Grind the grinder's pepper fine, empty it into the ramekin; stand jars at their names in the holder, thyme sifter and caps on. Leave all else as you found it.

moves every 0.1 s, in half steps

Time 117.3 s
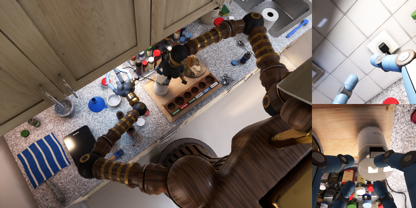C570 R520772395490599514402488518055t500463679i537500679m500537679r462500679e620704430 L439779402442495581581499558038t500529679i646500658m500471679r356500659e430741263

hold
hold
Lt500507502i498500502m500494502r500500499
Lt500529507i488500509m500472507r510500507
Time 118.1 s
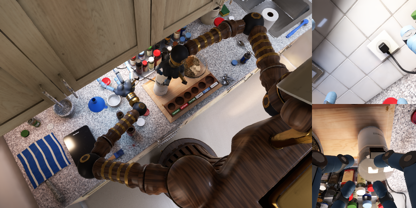C570 R520772395490599514402488518055t500463679i537500679m500537679r462500679e620704430 L438779402442495581581499558185t500601682i613500677m500397681r386500678e430741263

Lt500516495r507500502
Lt500507498
hold
Lt500499500
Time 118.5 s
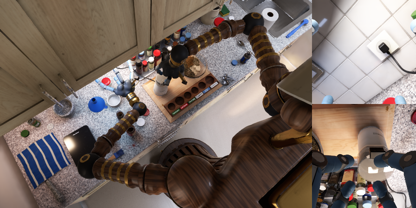C570 R520772395490599514402488518055t500463679i537500679m500537679r462500679e620704430 L439779402442495581581499558195t500612679i610500679m500391679r390500679e430741263

R501500498
R501504498
R501508498
R500512500
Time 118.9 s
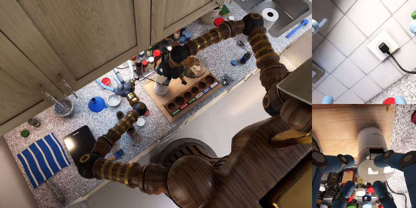C570 R520773395490599514402488518055t500463679i537500679m500537679r462500679e620705430 L438779402442495581581499558195t500610679i610500679m500391679r390500679e430741263

R500514500
R501514498
R501510498
R501508498
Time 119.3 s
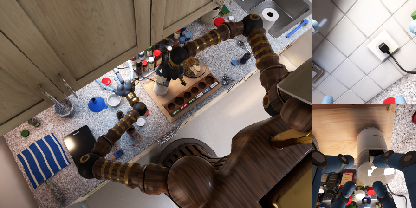C570 R519776394490599514402488518055t500463679i536500678m500537679r462500679e620707430 L439779401442495581581499558195t500610679i610500679m500391679r390500679e430741263

R502508501
R502506501i502500502
Ri503500502
hold
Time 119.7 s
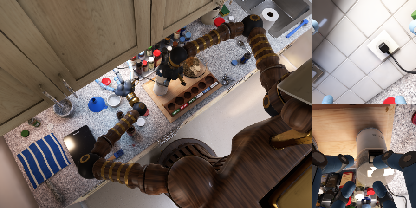C570 R519776394490599513402488518055t500463679i535500678m500537679r462500679e620707430 L438779401442495581581499558195t500610679i610500679m500391679r390500679e430741263

Ri504500503
hold
Ri505500503
hold
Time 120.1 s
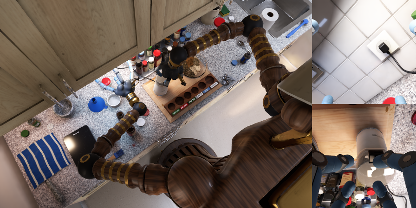C570 R519776394490599513402488518055t500463679i535500678m500537679r462500679e620707430 L439779401442495581581499558195t500610679i610500679m500391679r390500679e430741263

hold
Ri506501503
hold
Ri507501503
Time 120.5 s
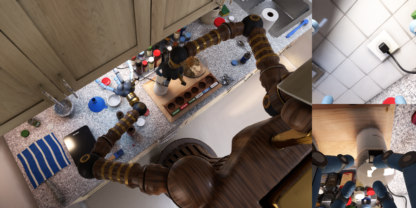C570 R519776394490599513402488518055t500463679i535500678m500537679r462500679e620707430 L439779401442495581581499558195t500610679i610500679m500391679r390500679e430741263

hold
hold
Ri508501504
hold
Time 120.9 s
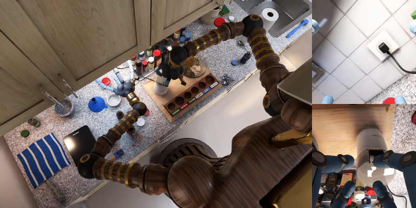C570 R519776395490599513402488518055t500463679i536500678m500537679r462500679e620707430 L439779402442495581581499558195t500610679i610500679m500391679r390500679e430741263

hold
hold
Ri509501503
hold
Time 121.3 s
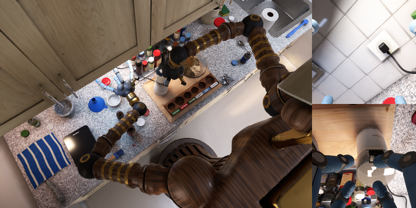C570 R519776395490599513402488518055t500463679i536500679m500537679r462500679e620707430 L439779402442495581581499558195t500610679i610500679m500391679r390500679e430741263

hold
Ri509501504
hold
Ri510501504
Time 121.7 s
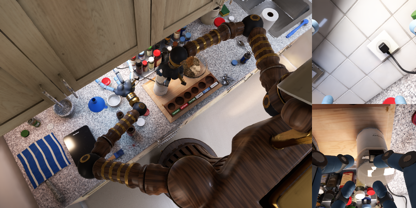C570 R519776395490599513402488518055t500463679i536500679m500537679r462500679e620707430 L439779402442495581581499558195t500610679i610500679m500391679r390500679e430741263

hold
hold
hold
Ri511501504
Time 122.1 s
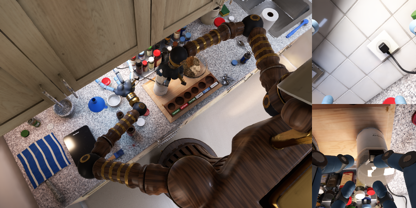C570 R519776395490599513402488518055t500463679i536500679m500537679r462500679e620707430 L439779402442495581581499558195t500610679i610500679m500391679r390500679e430741263

hold
hold
hold
Ri511501504
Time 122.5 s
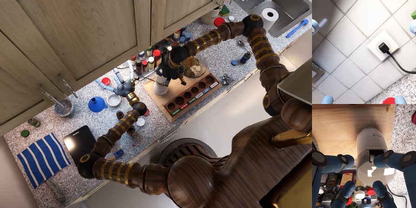C570 R519776395490599513402488518055t500463679i536500679m500537679r462500679e620707430 L439779402442495581581499558195t500610679i610500679m500391679r390500679e430741263

hold
Ri512501504
hold
hold
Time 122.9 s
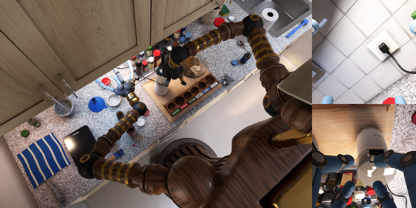C570 R519775395490599513402488518055t500463679i537500679m500537679r462500679e620707430 L439779402442495581581499558195t500610679i610500679m500391679r390500679e430741263

hold
hold
hold
hold
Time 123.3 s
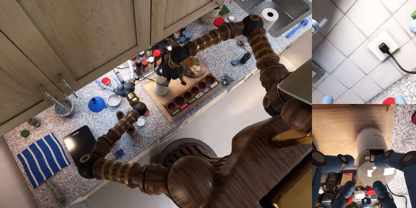C570 R519775395490599513402488518055t500463679i537500679m500537679r462500679e620707430 L439779402442495581581499558195t500610679i610500679m500391679r390500679e430741263

hold
hold
hold
hold
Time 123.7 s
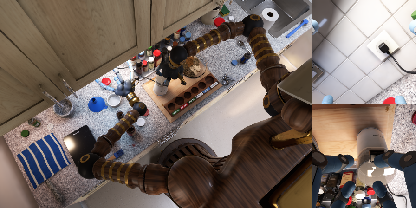C570 R519775395490599513402488518055t500463679i537500679m500537679r462500679e620707430 L439779402442495581581499558195t500610679i610500679m500391679r390500679e430741263

hold
hold
hold
hold
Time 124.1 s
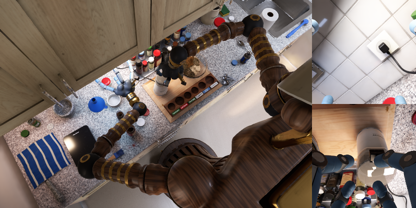C570 R519775395490599513402488518055t500463679i537500679m500537679r462500679e620707430 L439779402442495581581499558195t500610679i610500679m500391679r390500679e430741263

hold
hold
hold
hold
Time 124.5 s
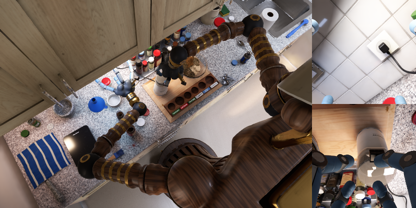C570 R519775395490599513402488518055t500463679i537500679m500537679r462500679e620707430 L439779402442495581581499558195t500610679i610500679m500391679r390500679e430741263

Ri511500504
hold
hold
hold
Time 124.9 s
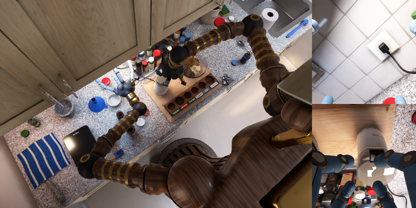C570 R519775395490599513402488518055t500463679i537500679m500537679r462500679e620707430 L439779402442495581581499558195t500610679i610500679m500391679r390500679e430741263

hold
hold
hold
hold
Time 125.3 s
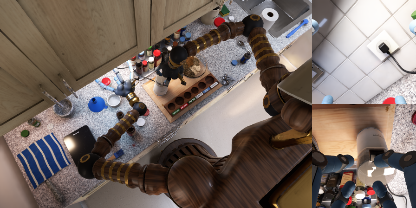C570 R519775395490599513402488518055t500463679i537500679m500537679r462500679e620707430 L439779402442495581581499558195t500610679i610500679m500391679r390500679e430741263

hold
hold
hold
hold
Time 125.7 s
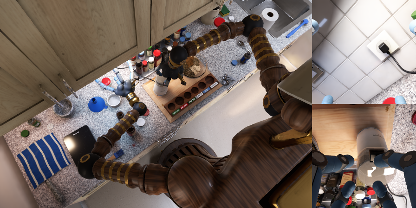C570 R519775395490599513402488518055t500463679i537500679m500537679r462500679e620707430 L439779402442495581581499558195t500610679i610500679m500391679r390500679e430741263

hold
hold
Ri511501505
hold
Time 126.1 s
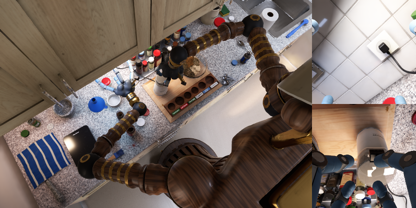C570 R519775395490599513402488518055t500463679i537500679m500537679r462500679e620707430 L439779402442495581581499558195t500610679i610500679m500391679r390500679e430741263

hold
hold
Ri512500504
hold
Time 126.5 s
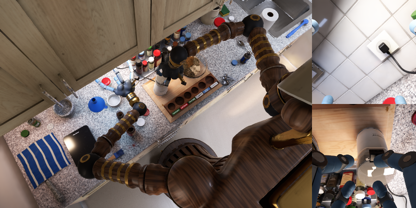C570 R519775395490599513402488518055t500463679i537500679m500537679r462500679e621707430 L439779402442495581581499558195t500610679i610500679m500391679r390500679e430741263

hold
hold
hold
Ri513501504
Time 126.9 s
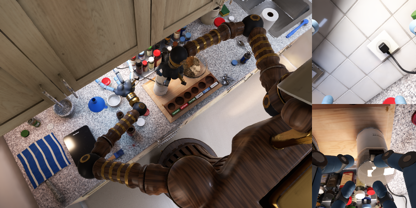C570 R519775395490599513402488518055t500463679i537500679m500537679r462500679e620707430 L439779402442495581581499558195t500610679i610500679m500391679r390500679e430741263

hold
hold
Ri512500503
hold
